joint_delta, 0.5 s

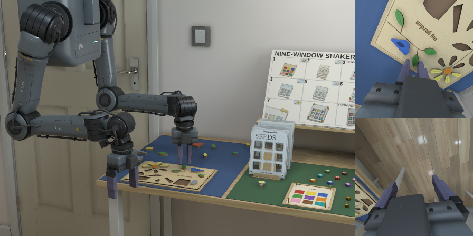R joints -22 -4 8 122 -3 -100 13, 300 -281 64, 0 0 -100, -34 -94 0, 94. L joints 3 -8 -8 92 -49 -100 -14, 413 90 40, 0 0 -100, -94 -34 0, 23. Torso joints 547. Base. Camera 835 -1776 720, -23 94 -26, 97 23 0

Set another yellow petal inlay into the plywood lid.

L542513602481569498531522 B500500500
